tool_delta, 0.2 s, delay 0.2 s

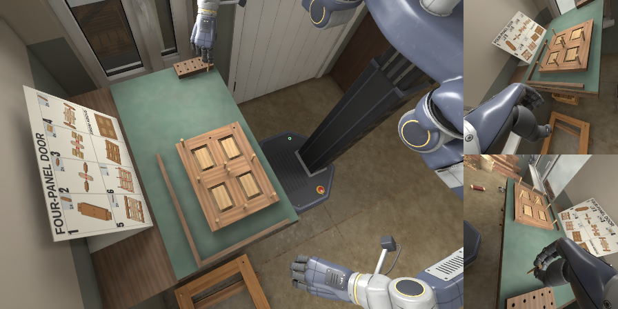R -26 684 660, 0 100 0, -15 0 -99, 0, tips 15 39 124, 24 56 126, 6 51 125, -9 40 61, -22 40 55. L 256 682 -22, 0 100 0, 94 0 -34, 45, tips 14 -17 125, 21 -78 126, 4 -77 126, -13 -78 122, -28 -80 109. Base. Camera 825, 7 92 39, 100 -8 0

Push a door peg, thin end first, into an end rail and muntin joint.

R518599494500500511500t501503498i499497499m500499500r499501499l500500500 L500500500500500500499t500500500i500500500r500499500l500500500 B500500500
